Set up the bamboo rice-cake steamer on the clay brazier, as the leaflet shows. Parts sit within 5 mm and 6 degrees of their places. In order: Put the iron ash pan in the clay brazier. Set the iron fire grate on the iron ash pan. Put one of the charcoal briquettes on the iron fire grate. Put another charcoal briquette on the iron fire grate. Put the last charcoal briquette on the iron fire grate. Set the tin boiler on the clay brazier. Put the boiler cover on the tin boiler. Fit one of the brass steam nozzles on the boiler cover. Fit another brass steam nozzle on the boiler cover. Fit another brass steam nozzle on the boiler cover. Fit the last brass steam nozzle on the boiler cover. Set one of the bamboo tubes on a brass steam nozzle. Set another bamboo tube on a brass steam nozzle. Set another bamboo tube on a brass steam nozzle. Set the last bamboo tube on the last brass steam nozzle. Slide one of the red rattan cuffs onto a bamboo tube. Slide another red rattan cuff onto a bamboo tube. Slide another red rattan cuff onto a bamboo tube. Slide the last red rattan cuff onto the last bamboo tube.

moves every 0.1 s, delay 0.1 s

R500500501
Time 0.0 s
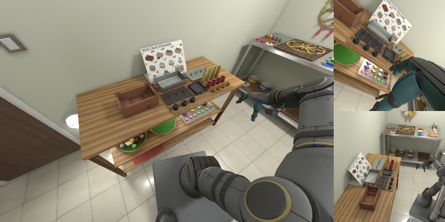C552 R584595327500600500480500598081t513490603i518589604m503590605e538552245

B501496505
B505485518
B510470536
B515457550
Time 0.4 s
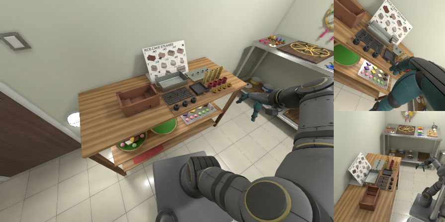C552 R584594327500600500480500598081t513490603i518589604m503590605e538552245

B518449560
B519447564
B518449562
B516456553
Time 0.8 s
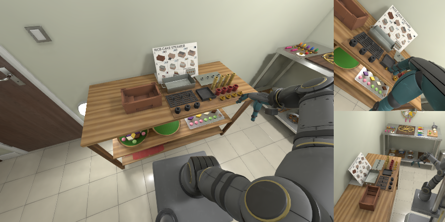C552 R583595327500600500480500598081t513490603i518589604m503590605e535552244

B512467540
B507481523
hold
hold
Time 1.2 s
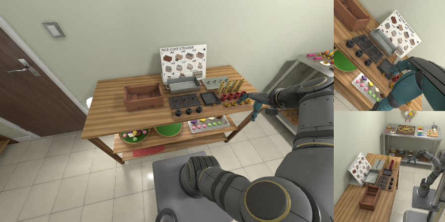C552 R583595327500600500480500598081t513490603i518589604m503590605e537552245

hold
hold
hold
hold
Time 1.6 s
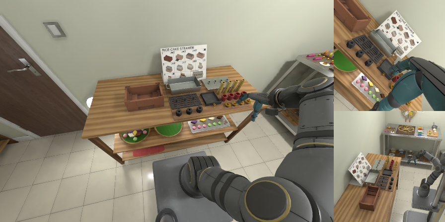C552 R584595327500600500480500598081t513490603i518589604m503590605e538552245

hold
R500498501
R500492501e500492500
R500483501e500483500
R500476501e500475500
R500476501e500474500
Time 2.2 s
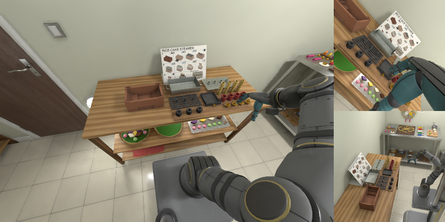C552 R584594327500600500480500598081t513490603i518589604m503590605e538552245

R500482501e500480500
hold
hold
hold
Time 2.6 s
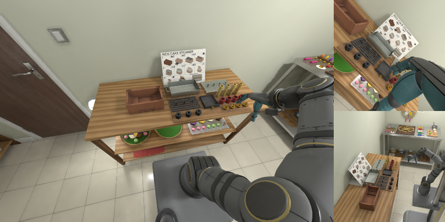C552 R584595327500600500480500598081t513490603i518589604m503590605e538552245

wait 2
R500499502499500499500
R501499504497500496500
R501499507494500493500
R502500510491499489500e492493517
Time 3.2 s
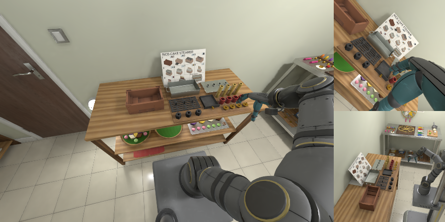C552 R584595327501600499480501598081t513490603i518589604m503590605e538552246

R502501514489498486500e490491524
R503503518486498483500e489490530
R503505523484497481500e490490535
R503509528482496480500e492491540
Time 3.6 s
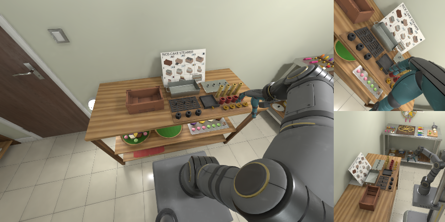C552 R585595330515598488480515597081t513490603i518589604m503590605e535549252

R503514533480494479500e495493546
R502520538479492480500e499496550
R501527543479490481500e504499553
R499534548481488483500e510503555
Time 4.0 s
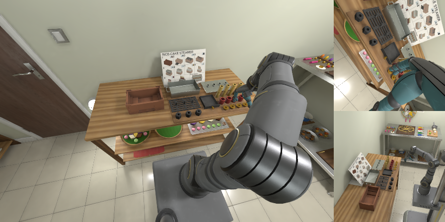C552 R587598339538587469481541589081t513490603i518589604m503590605e533547267

R497541551483486486500e516507554
R494547553485484489500e523512553
R490552554489483494500e530517549
R486554554493483498500e536521544
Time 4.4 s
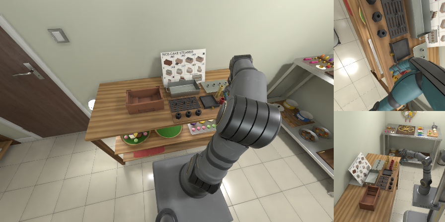C552 R587610355558570458478562575081t513490603i518589604m503590605e538549285

R482552553498483503500e541525538
R479547552503485507500e546528531
R477539549507489511500e549532524
R476530545511493515500e551536517
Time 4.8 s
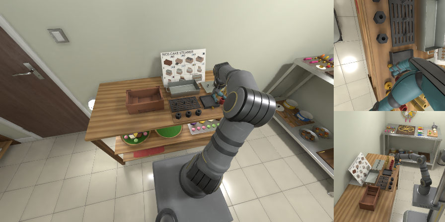C552 R582627372564568466465566566081t513490603i518589604m503590605e551556299

R478520541513499518500e551539510
R483510536515504520500e550541505
R491500531515509521500e548543500
R500491525515513521500e545544495
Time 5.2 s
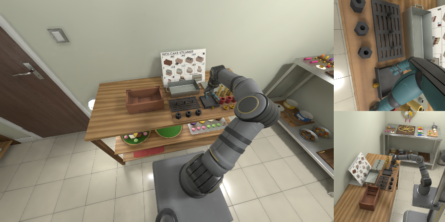C552 R575636386552582477452550572081t513490603i518589604m503590605e567569303

R510484520515516521500e540543491
R519480515515518520500e535541488
R527478510514519519500e530539486
R532479506513519518500e525535485
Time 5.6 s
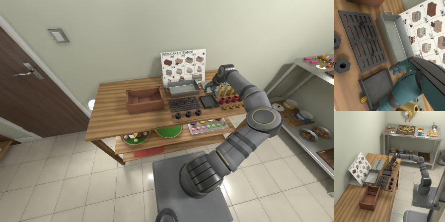C552 R575633394528595486456526586081t513490603i518589604m503590605e581583302

R534481502511518516500e520531486
R532484500509516514500e515525487
R527487498507514511500e512521489
R521491497505510508500e509516492
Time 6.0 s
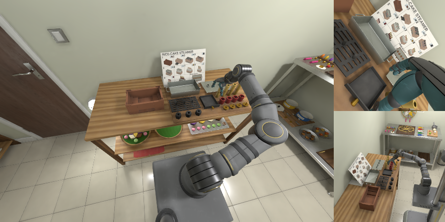C552 R585627396507600495472506596081t513490603i518589604m503590605e588593297

R513494498503506504500
R507497499502503502500
R502499500
hold
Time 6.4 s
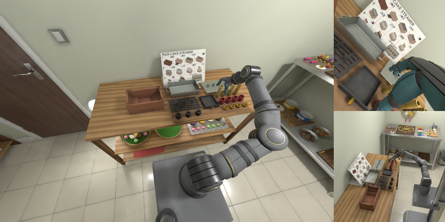C552 R591625395500600500480500598081t513490603i518589604m503590605e590597295

hold
hold
hold
R499500501
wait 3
R499510500t500504501i500497501m500496500
R499521500t500509501i500491501m500491500
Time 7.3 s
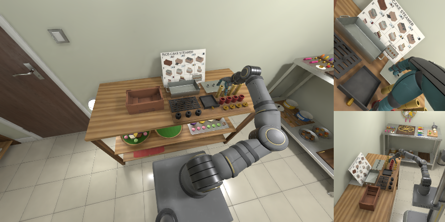C552 R591625395500600500481500598081t513490603i518589604m503590605e590598295

R500536500t500511501i500489501m500488500
R500546500t500513500i500488500m500488500e506520495
R500552500t500511500i500490500m500488500e506525495
R499555500t500503500i500499500m500499500e505526496
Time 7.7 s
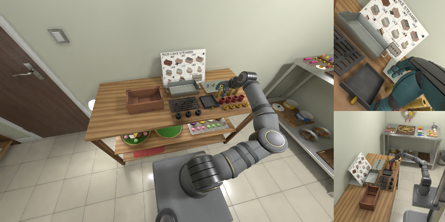C552 R591634395500600500481500598064t513501605i518577606m503578605e591601293

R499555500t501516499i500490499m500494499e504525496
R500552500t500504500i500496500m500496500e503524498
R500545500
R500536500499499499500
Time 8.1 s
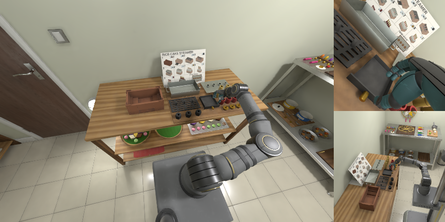C552 R591653395500600500481500598043t513513604i518568605m503571605e593610292

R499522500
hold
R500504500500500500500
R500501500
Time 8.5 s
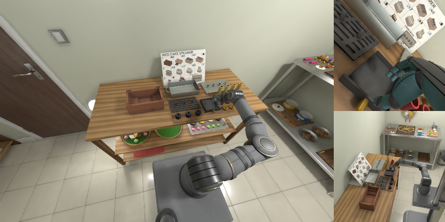C552 R591662395500600499480501598046t513511605i518569606m504569605e593614292

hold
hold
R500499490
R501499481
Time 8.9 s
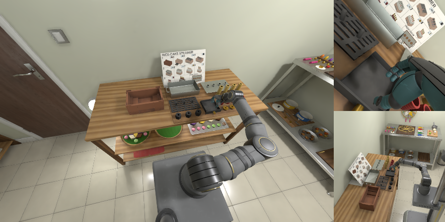C552 R591662395500600500480500598046t513511605i518569606m504569605e593614292

R502499472500499500500
R502501470
R501510476e505508475
R500520483
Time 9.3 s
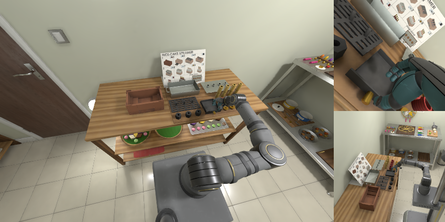C552 R591662386500600500479500598046t513511605i518569606m504569605e595613285

R500527491
R500527497
R500520499
hold
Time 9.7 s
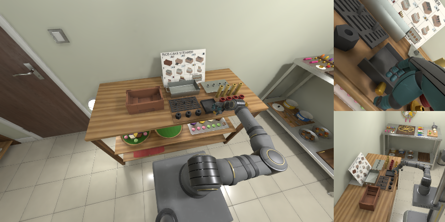C552 R591670383500600500479500598046t513511605i518569606m504569605e596617280

hold
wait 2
Rt500502500i500497500m500497500
Rt500504500i500495500m500495500
Rm500495500
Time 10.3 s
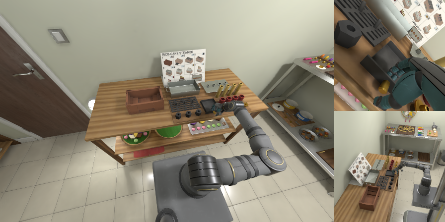C552 R591672383500600500479500598045t513511605i518568606m504568605e596618280

Rt500504500i500495500m500495500
Rt500504500i500494500m500495500
Rt500504500i500494500m500495500
Rt500504500i500494500m500495500
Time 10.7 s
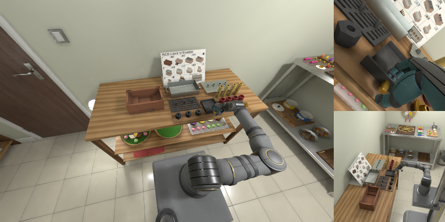C552 R592672383500600500479500598034t513515605i518562606m504562605e596618280

Rt500504500i500493500m500495500
Rt500505500i500499500m500495500
Rt499500500m500495500
Rt500504499i500495499m500499499
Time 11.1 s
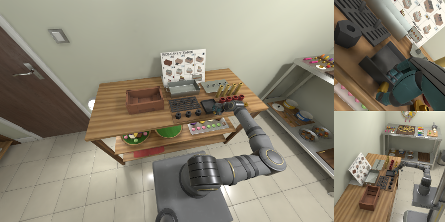C552 R592672383500600500479500598026t513519605i518557606m504557606e596618280

Rt501512497i500490497m500497498
Rt502519495i499486496m500495498
Rt502520494i499487496m500494498
R499498501i499487496m500494498
R498488501
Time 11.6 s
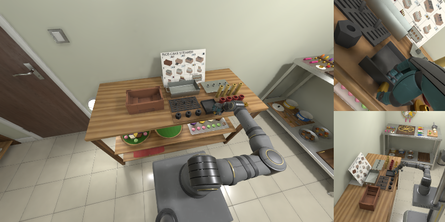C552 R592672383500600500479500598023t513520604i517555605m503556605e596618280

R495477501i500486496
R484466502e501483499
R469461502501501500500e501481500
R454461503501502500500
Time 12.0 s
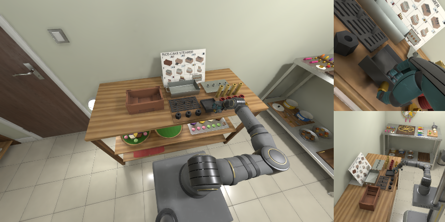C552 R589664383500600499479501598023t513521604i518556606m503557606e596614280

R443464504502502500500
R436471504502502500500e496475511
R433475504502502501500e494478516
R431479503502503501500e493481518
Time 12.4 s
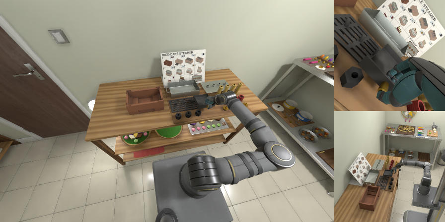C552 R571654385501600501482499598023t513521604i518556606m503557606e595607282

R431480501502503501500
R431481496502503501500
R431481492502503501500e489479520
R432481486502503501500e487479520
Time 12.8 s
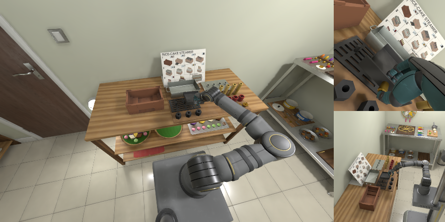C552 R548647385500600503485497599023t513521604i518556606m503557606e593599288

R433481481e487481519
R436482476502503500500t501517495m500492497e486480518
R437482472e484480519
R439482468502503501500e482480519
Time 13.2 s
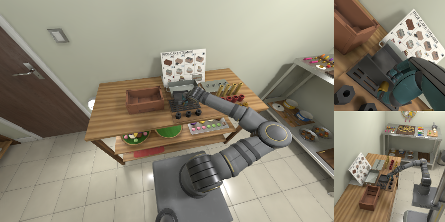C552 R526641379500600504488496599023t513521604i518556606m503556606e588592295

R441483465e481481519
R443484461502502501500
R444485459501502500500
R444488457501502500500
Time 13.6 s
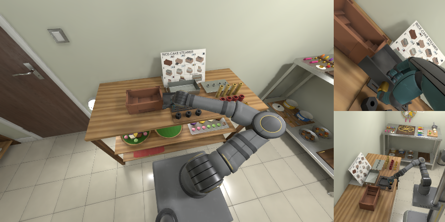C552 R507636367500600506491494599023t513521604i518556606m503556606e582585301

R444492457501503500500e464478526
R444501458
R445511461502502501500
R447524467502502501500
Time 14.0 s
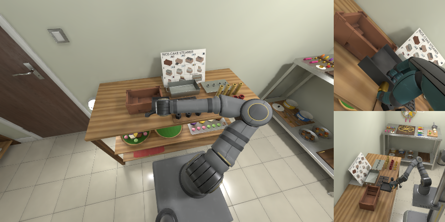C552 R488634353500600507493493600023t513521604i518556606m503556606e571578309

R451536474e439491530
R457547482e440502531
R463555490501501500500e443512530
R471559496e449521528
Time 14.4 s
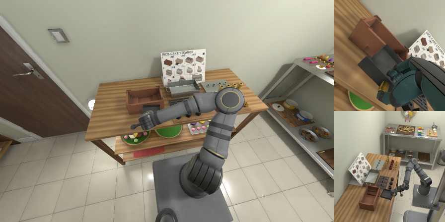C552 R473647345500600508495492600023t513521604i518556606m503556606e552574320

R478559501
R485551503
R490541504
R495525503
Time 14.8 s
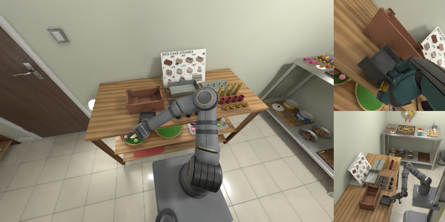C552 R465665345501600509496491600023t513521604i518556606m503556606e537581328

hold
hold
hold
Ri499485495m501492497
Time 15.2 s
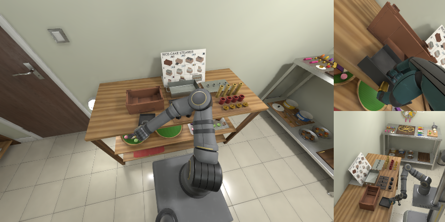C552 R464670346500600509496491600023t513521604i518556606m503556606e534585330

hold
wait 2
R501498501
R502498501
hold
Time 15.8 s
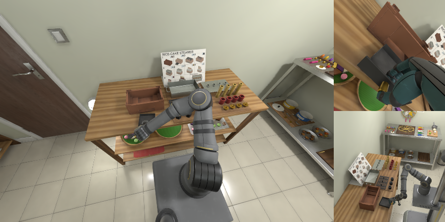C552 R464670346500600509496491600023t513521604i518556606m504556606e534585330

hold
hold
R499499506502501501500
R498499512504501501500
R496499516
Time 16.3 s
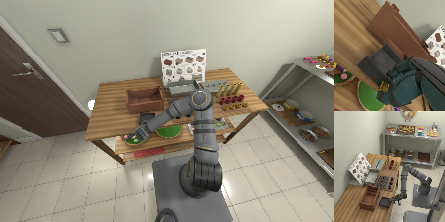C552 R464670346500600509496491600023t513521604i518556606m504556606e534585330

R496499518504501500500
R494499518
R492499517
R491499515502499500500t503518496e496506503
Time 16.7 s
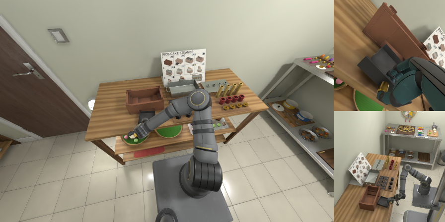C552 R463670352500599513497487599023t513521604i518556606m504556606e532585330

R492499515501498500500
R495499515501497500500
R499499516500497500500
R501498512
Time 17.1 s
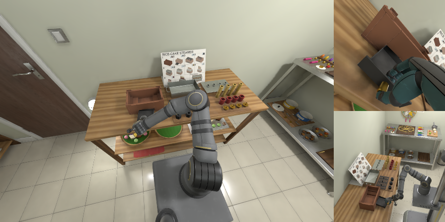C552 R460670357500599513496487599023t514520605i518555606m504556605e531587331

R502498507
R501498503501499501500
hold
hold
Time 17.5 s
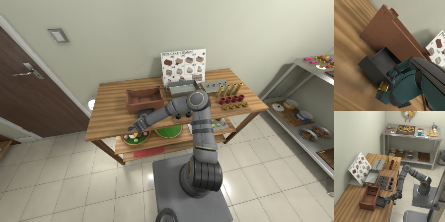C552 R460670360500599513494487599023t514520605i518555606m504555605e533587331

Rt500519495i499485494m500494497
R502499501501499500500
R503499504501497500500
R505499506500495500500
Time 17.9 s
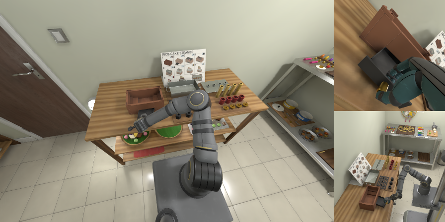C552 R460670360499599514493486599023t514520605i518555606m504555605e533587331

R505499508500493500500
R506499509500493499500
R506499509501492499500
R505499511501493500500
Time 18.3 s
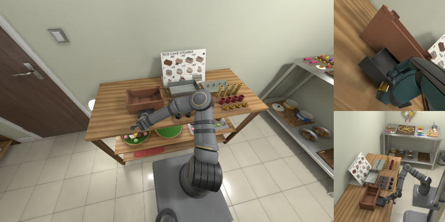C552 R462670362499599513487487598023t514520605i518555605m504555605e536586330

R504499515501493500500
R503499520500494500500
R501499525500495500500
R500499527500496500500
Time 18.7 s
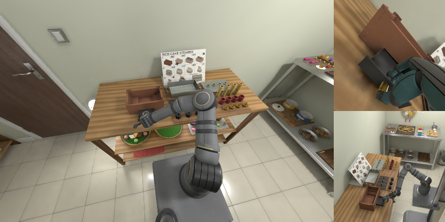C552 R463670367498599513479486597023t514520605i518555605m504555605e538586330

R499499528501496501500e503509503
R500499523e503507502
R500499515
hold
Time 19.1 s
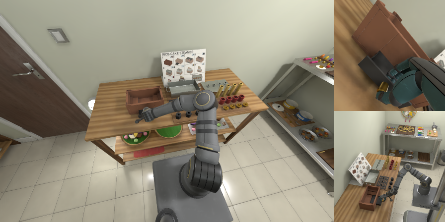C552 R463670375498599513475487596023t514520605i518555605m504555605e539588331

hold
hold
R501499500
hold
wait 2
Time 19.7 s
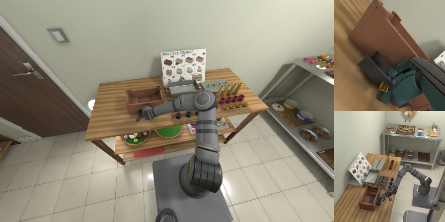C552 R463670377497599513475486596023t514520605i518555605m504555605e540588331

R501499499
Rt500519495i499485495
hold
hold
R500500500500500500500t500514497i500489497m500495499
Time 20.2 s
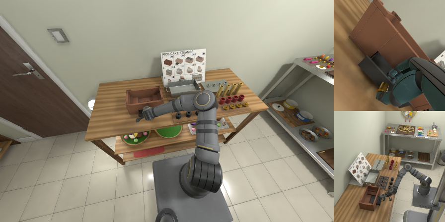C552 R463670377497599513475486596023t513520605i517555605m503555605e540588331

Rt500505499i500496499m500498499
Rt500499500i500501500m500501500
R501499500t500499500i500501500
Rt500498500i500502500m500502500
Rt500498500i500502500m500502500
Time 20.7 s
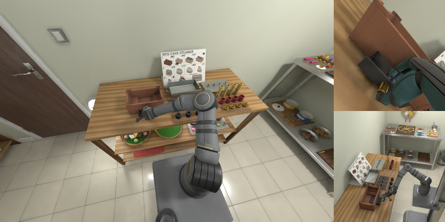C552 R463670377497599513475486596026t513518605i517557606m503557605e539588331

Rt500496500i500506500m500505500
Rt500497500
Rt500499500i500503500
Rt500501500
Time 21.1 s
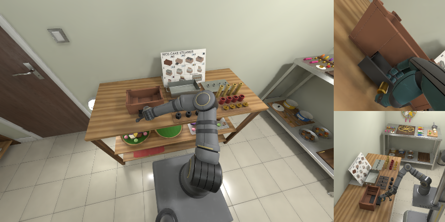C552 R463670377497599513475486596034t513515605i517562606m503561605e540588331

R500498500
R500488500
R501478498499500500500
R503476488497501499500
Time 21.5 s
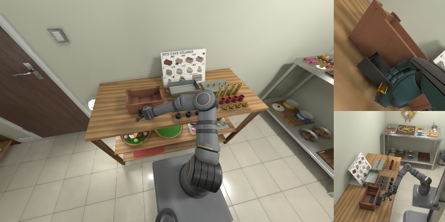C552 R463668377497599514475486596034t513516605i517563606m503562605e540587330

R504480475494503499500
R506490462491504498500
R508501457489505498500e505492495
R507515464491504498500
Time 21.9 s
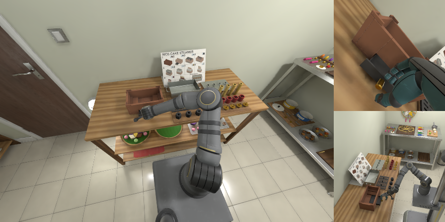C552 R464663368499600507477493597034t513516605i517563606m503562605e541581327

R504526477
R501528492497501499500
R499523504
R498514513
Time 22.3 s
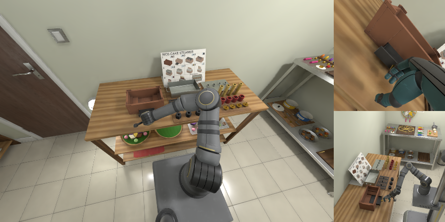C552 R465670361500600500480500598034t513516605i517563606m503562605e541583328

R497507519
R496503522
R496501523m500501500
R496500523
